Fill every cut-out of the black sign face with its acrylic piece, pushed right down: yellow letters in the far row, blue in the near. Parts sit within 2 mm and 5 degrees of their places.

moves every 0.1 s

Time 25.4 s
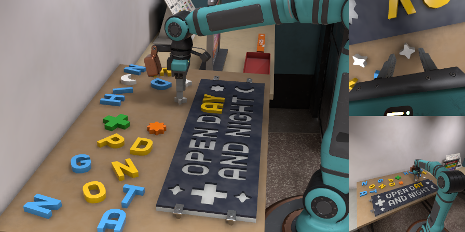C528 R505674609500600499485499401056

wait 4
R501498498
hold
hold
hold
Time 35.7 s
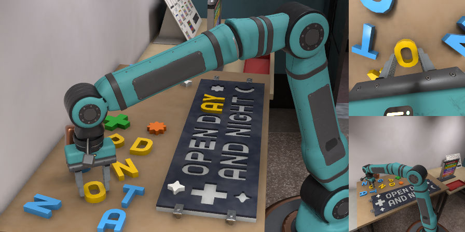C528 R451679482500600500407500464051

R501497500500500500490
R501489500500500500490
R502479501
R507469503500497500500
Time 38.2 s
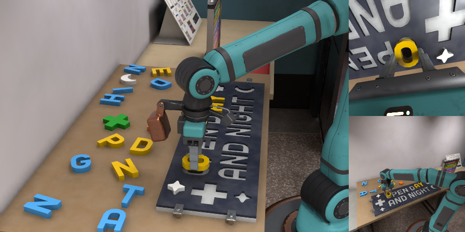C528 R513673503501600500482500402051

R501508499
R502504500
R503501501
R502500502
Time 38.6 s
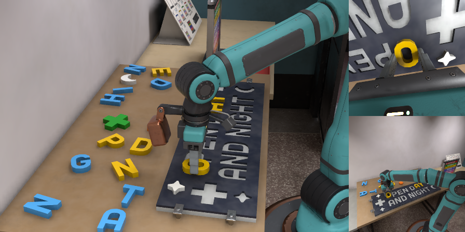C528 R513675503500600500482500402051

R502500503
R500500502
R499501501
R500503500
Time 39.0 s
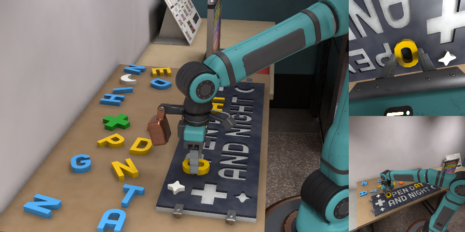C528 R513675503500600500482500402051

R501505500
hold
hold
hold
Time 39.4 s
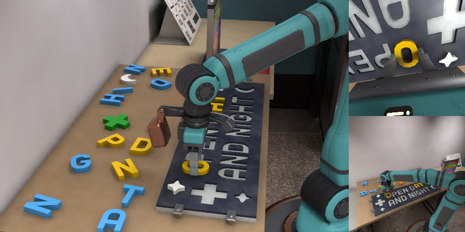C528 R513676503500600500482500402051

R501501500500500500510
R501501500500500500509
hold
hold
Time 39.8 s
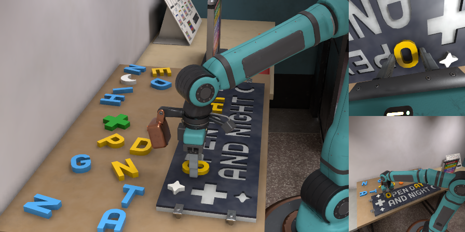C528 R513677503500600500482500402060

R501497501
R501491501
R500483501
R496476501500503500500
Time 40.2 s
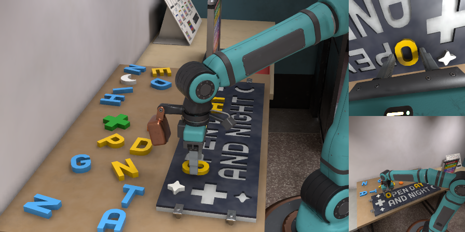C528 R513674503500600500482500402060

R488474501500508500506
R475478502500516500500
R460483503500525500500
R447490504500533500500
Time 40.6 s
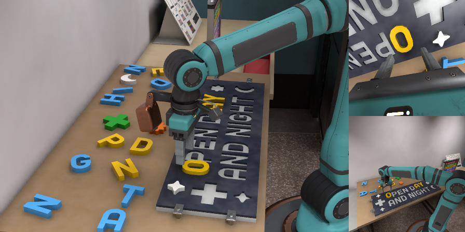C528 R504667503501600500463500407066

R438495505500538500500
R433501505500541500500
R432506505500542501500
R437513505501540501500
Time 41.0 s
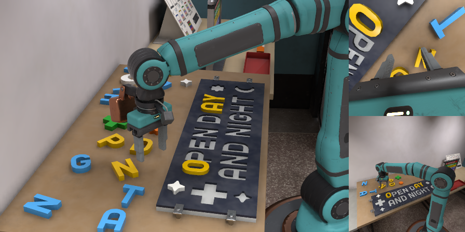C528 R482668505501600500425500433066

R444517505501535501500
R458518504500527501500
R471515503500519501500
R484509502
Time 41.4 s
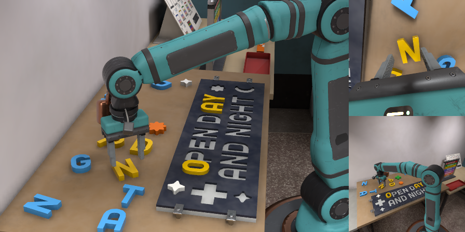C528 R468673506500600500409500459066

hold
R498501501500501500500
R501499501
hold
hold
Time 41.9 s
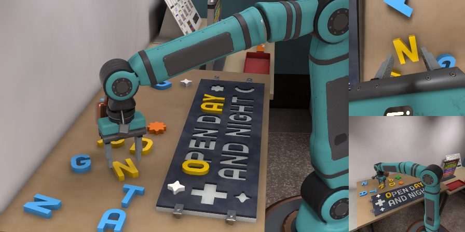C528 R467674506500600500408500461066

R501503501
R501508501
R501512501
R501512501
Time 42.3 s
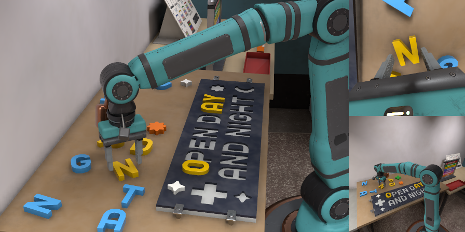C528 R467677506500600500408500461066

R501508500
R501504500500500500460
R501501500500500500460
R501500501500500500460
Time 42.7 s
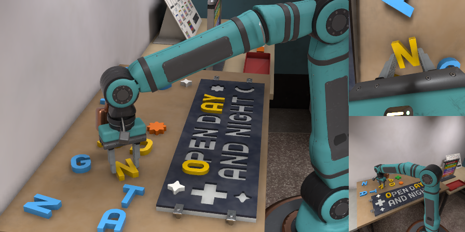C528 R467679506500600500408500461051

R501500501500500500490
R501498501500500500490
R501490501500500500490
R502480502
R506469505500497500500
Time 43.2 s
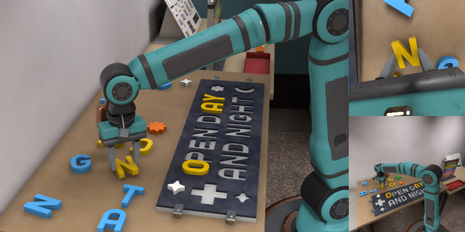C528 R467676506500600500408500461051

R513464510500494500500
R526467521500487500500
R539475531500481500500
R552484542500474500500
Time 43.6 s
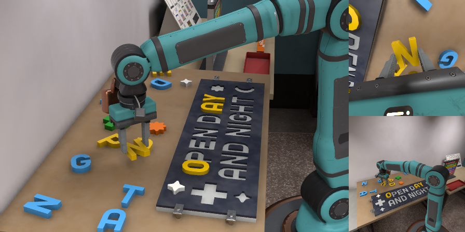C528 R476666513500600500415500447051

R561492548500470500500
R566497552500467500500
R568499553500466500500
R568501554500466500500
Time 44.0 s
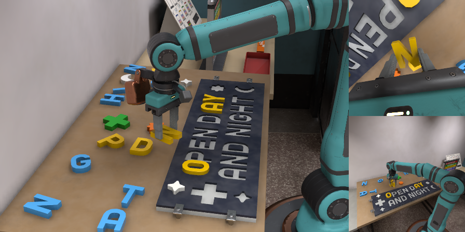C528 R497665530500600500441500420051

R568504553500466500500
R563509549501468500500
R556513544501472500500
R543513533501479500500
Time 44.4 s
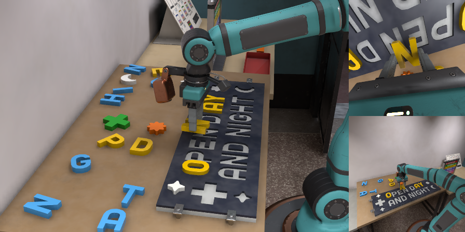C528 R517669545500600500472500404051

R530512523501485500500
R517507513
hold
hold
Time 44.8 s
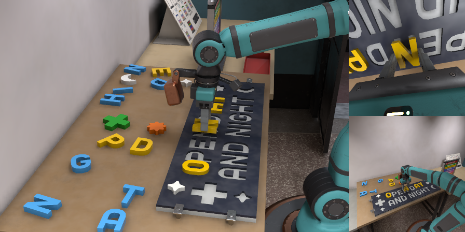C528 R522671550500600500481500402051

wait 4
R500499499
hold
hold
hold
R501504500
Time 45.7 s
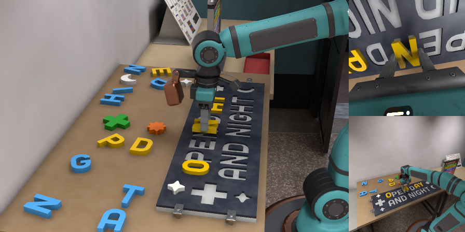C528 R522671550500600500481500402051

R501509499
R501510499
R501508499
hold
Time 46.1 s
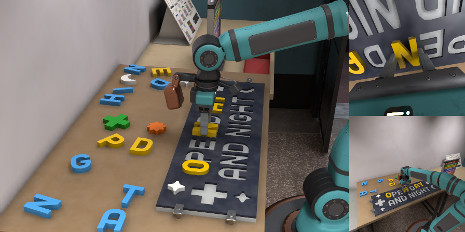C528 R522674550500600500481500402051

R502502500
R502500501
R502501502
R501501502
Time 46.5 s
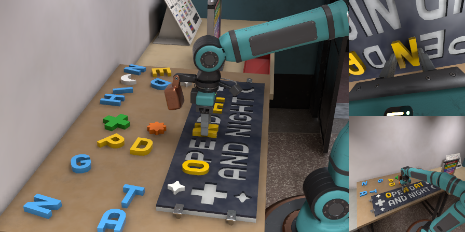C528 R522675550500600500481500402051

R499501501
R500502500
R501504499
hold
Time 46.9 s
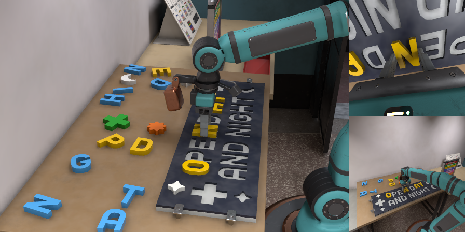C528 R522676550500600500481500402051

hold
R501501500
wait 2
R501501500500500500510
R501501500500500500509
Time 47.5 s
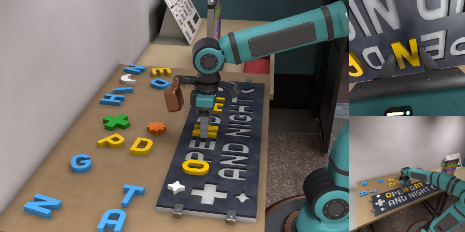C528 R522677550500600500481500402060

hold
hold
R501494500
R501487500
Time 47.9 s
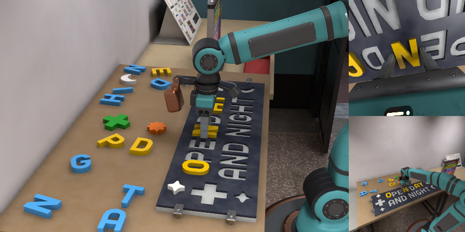C528 R522676550500600500481500402060

R498480499
R492475497
R481476493500501500524
R467480489
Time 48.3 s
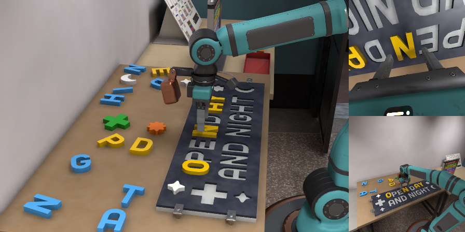C528 R519669549500600500481500402081

R452487485500502500500
R441493481500503500500
R434499478500503500500
R431503477500504500500
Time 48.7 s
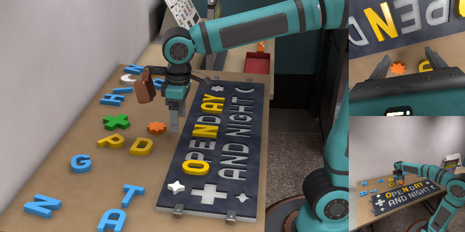C528 R499667542500600501478501402084

R432509477499504500500
R437515479
R449518483499503501500
R464517488
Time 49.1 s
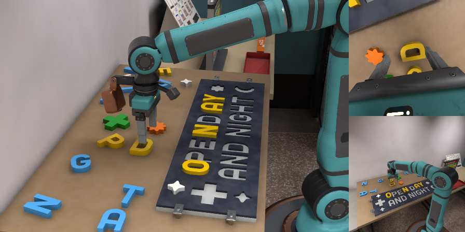C528 R479672536501600500474500403084

R478513493
hold
hold
hold
hold
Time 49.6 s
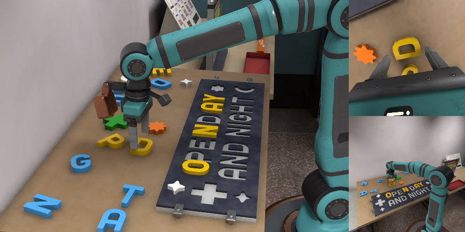C528 R475674534500600500474500404084

R500504500
R500509500
R500512500
R500512500
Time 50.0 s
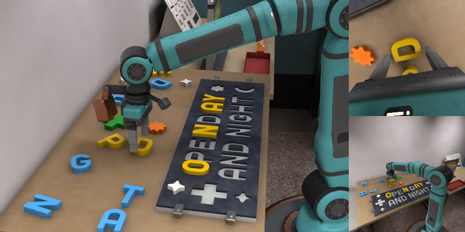C528 R475677534500600500474500404084

R501509500
R501505500500500500460
R501502500500500500460
R501500500500500500460
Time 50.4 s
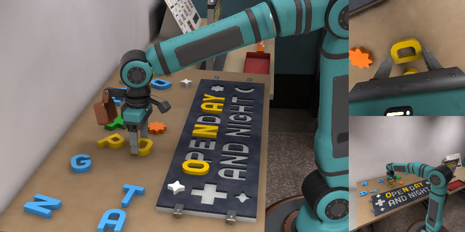C528 R475679534500600500474500404069

R501500500500500500490
R501498500500500500490
R501490500500500500490
R502480501500499500500
R506469504500495500500
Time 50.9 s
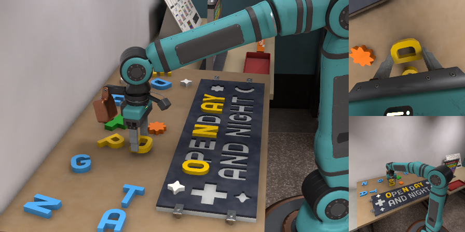C528 R475676534500600500474500403069

R513464508500489500500
R524467516500479500500
R536475525500468500500
R548485533500457500500
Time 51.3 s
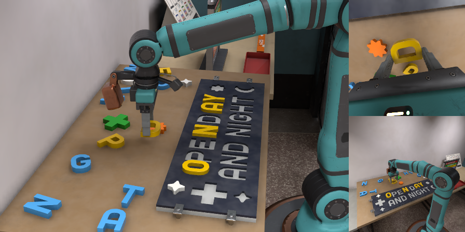C528 R483666540500600500500500400069

R557492538500449500500
R561496541500445500500
R563498542500443500500
R563501543501442500500
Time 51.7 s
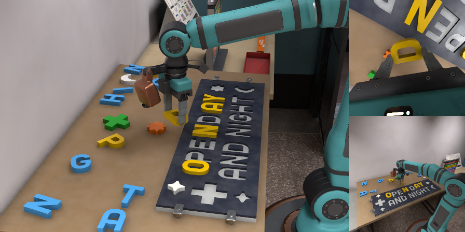C528 R502665553500600499558500419069

R562504542501443500500
R558509539501447499500
R552513535501453499500
R540514527501463499500
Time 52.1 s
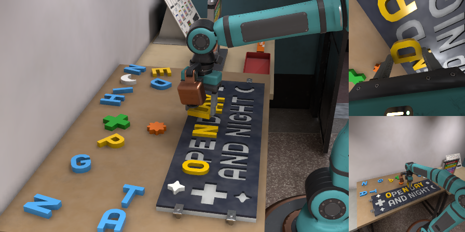C528 R521669566500600500594500465069

R528512518500474499500
R515507510
R507503505500494500500
hold
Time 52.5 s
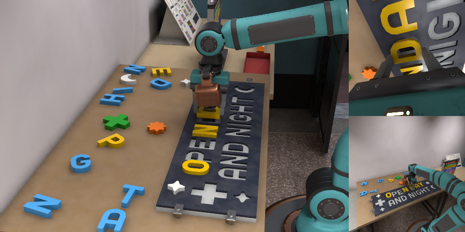C528 R526671569500600500598500481069

hold
R501499500
hold
R500502499
R500507499
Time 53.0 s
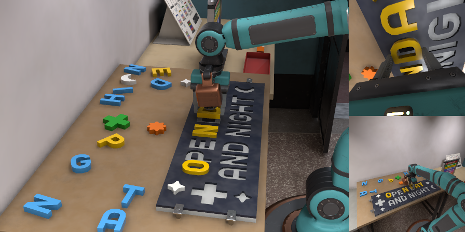C528 R526671569500600500598500481069

R500510499
R500509499
R501506499
R502503499
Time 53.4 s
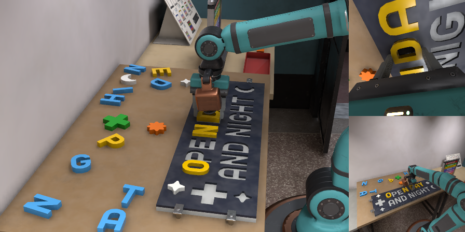C528 R526675569500600500598500481069

R503501499
R503500501
R502500502
R500500502
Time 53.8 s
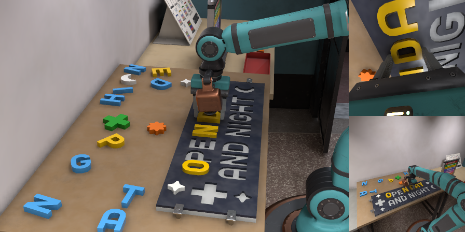C528 R526675569500600500598500481069

R499502501
R500504500
R501505499
hold
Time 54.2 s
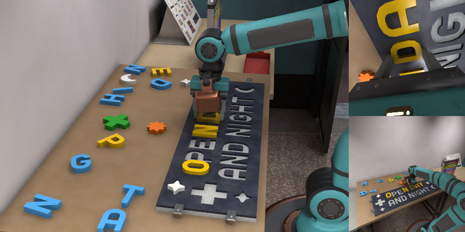C528 R526676569500600500598500481069

hold
hold
R501501500500500500510
R501501500500500500509
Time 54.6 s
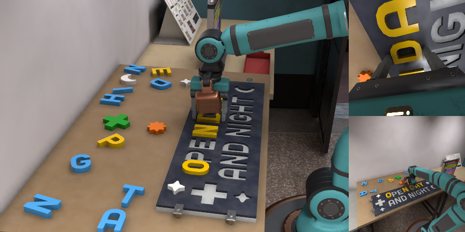C528 R526677569500600500598500481079

hold
hold
R501494499
R501487499
R497480500
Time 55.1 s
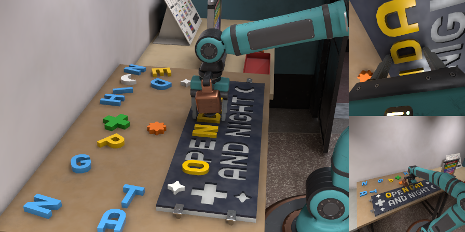C528 R526675569500600500598500481078

R490475500500501500500
R477476500500503500520
R460480500500506500500
R443487501500508500500
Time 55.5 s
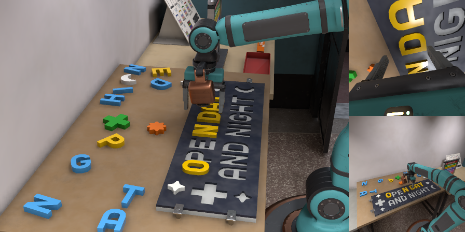C528 R519668569500600500598500479098

R428493501500510500500
R420497501500511500500
R416499501500512501500
R415501501500512501500
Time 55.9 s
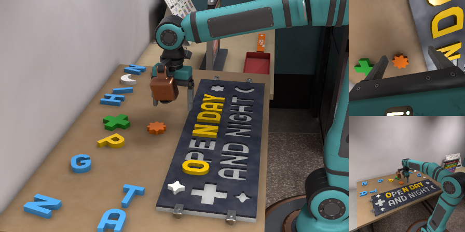C528 R494666570501600500594499467098

R414504501500512501500
R417509501500512501500
R424515501500511501500
R438518500500509501500
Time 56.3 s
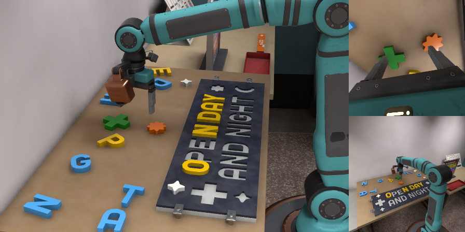C528 R467669570501600500589499454098

R455517500500506501500
R473512500500504501500
R487506500
hold
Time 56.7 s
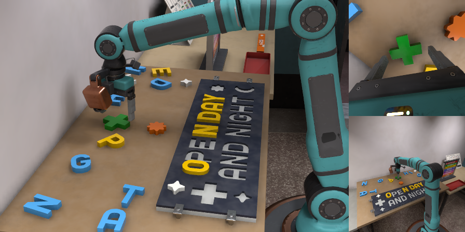C528 R455674570500600500586500449098

R499500500
hold
hold
R500504500
R500509500
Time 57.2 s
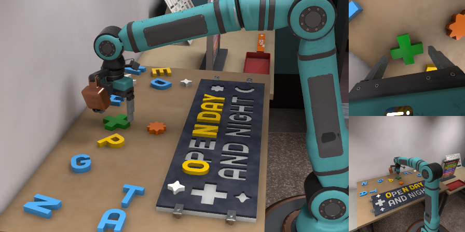C528 R454674570500600500586500449098

R500513500500499500500
R501513500
R501509500
R501504500500500500460
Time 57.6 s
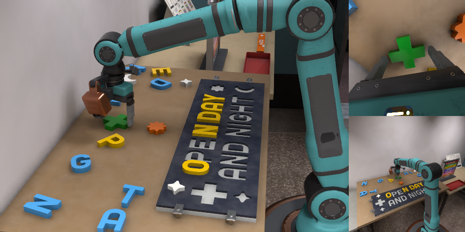C528 R454679570500600500586500450098

R501501500500500500460
R501500500500500500460
hold
hold
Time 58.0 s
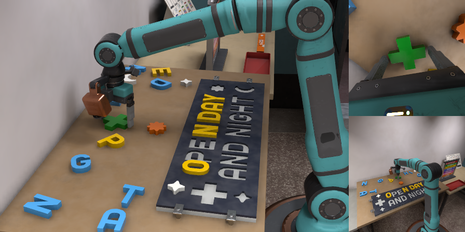C528 R454680570500600500586500450097

hold
R501498500500500500460
R501498500500500500490
R501497500500500500490
R501489500500500500490
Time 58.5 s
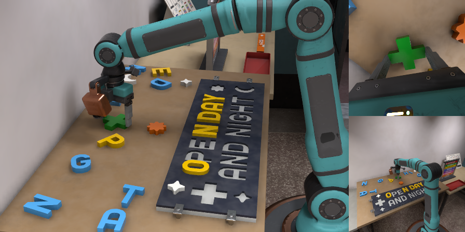C528 R454679570500600500586500450083

R501479499
R505469494500502501500
R510464487500505500500
R520467473500510500500
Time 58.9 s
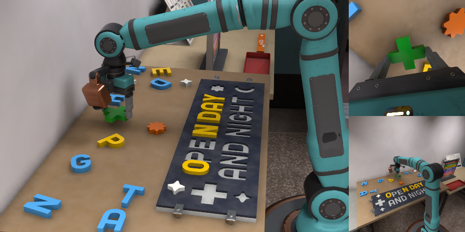C528 R456670568500600500585500447083

R529475459500516500500
R539484445500521500500
R546492437500524500500
R549496432500525500500
